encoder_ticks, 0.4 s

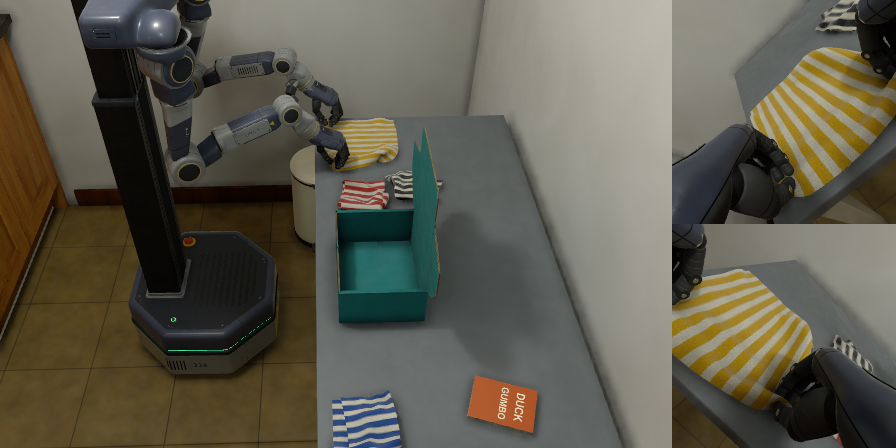R joints -49 3 26 99 -9 -64 12, 457 -56 813, 4 1 -100, 98 20 4, 1, tips 16 43 122, 21 59 124, 4 60 124, -13 57 122, -27 59 109. L joints 33 -6 -41 106 -5 -62 1, 444 136 813, 5 -1 -100, -99 10 -5, 1, tips 16 -43 121, 20 -59 124, 4 -60 124, -13 -58 122, -28 -60 110. Torso joints 612. Base. Camera 455 -1609 2044, 1 72 -69, 100 -1 0
1492,2086,2346,3179,1944,1323,2183,1,16,43,122,21,59,124,4,60,124,-13,57,122,-27,59,109,2423,1982,1584,3255,1993,1343,2065,1,16,-43,121,20,-59,124,4,-60,124,-13,-58,122,-28,-60,110,612,0,0,2048

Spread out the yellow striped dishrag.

1493,2088,2346,3183,1944,1313,2181,0,16,49,120,21,54,123,4,59,124,-13,56,122,-27,58,109,2422,1987,1582,3257,1994,1332,2069,0,16,-47,120,20,-55,123,4,-59,124,-13,-57,122,-28,-59,110,611,0,0,2048
